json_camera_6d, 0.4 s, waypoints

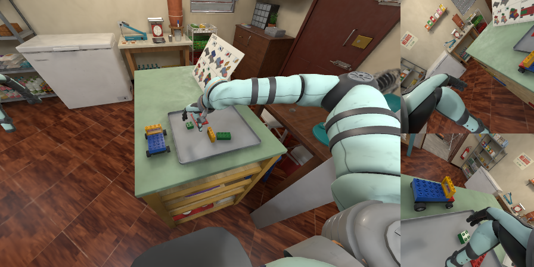R -32 -41 546, -5 67 74, -74 -52 42, 77, tips 13 -5 104, 17 84 105, 3 84 105. L -392 -47 295, -4 67 74, 28 72 -63, 81, tips 13 10 103, 18 -89 104, 3 -89 105. Base. Head -17 41. Camera 481, 4 -67 -74
{"right": {"position": [-0.032, -0.041, 0.546], "rotation": [-0.669, 0.532, -0.520, -0.742, -0.524, 0.419], "gripper": 0.077, "thumb": [0.013, -0.005, 0.104], "index": [0.017, 0.084, 0.105], "middle": [0.003, 0.084, 0.105]}, "left": {"position": [-0.392, -0.047, 0.295], "rotation": [0.958, -0.188, 0.215, 0.283, 0.720, -0.634], "gripper": 0.081, "thumb": [0.013, 0.010, 0.103], "index": [0.018, -0.089, 0.104], "middle": [0.003, -0.089, 0.105]}, "base": [0.000, 0.000, 0.000], "head": [-0.289, 0.711]}

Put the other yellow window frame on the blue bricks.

{"right": {"position": [0.038, -0.031, 0.568], "rotation": [-0.933, 0.241, -0.267, -0.357, -0.704, 0.614], "gripper": 0.077, "thumb": [0.013, -0.006, 0.104], "index": [0.017, 0.084, 0.105], "middle": [0.003, 0.085, 0.105]}, "left": {"position": [-0.392, -0.047, 0.296], "rotation": [0.958, -0.189, 0.215, 0.284, 0.720, -0.633], "gripper": 0.081, "thumb": [0.013, 0.010, 0.103], "index": [0.018, -0.089, 0.104], "middle": [0.003, -0.089, 0.105]}, "base": [0.000, 0.000, 0.000], "head": [-0.288, 0.711]}
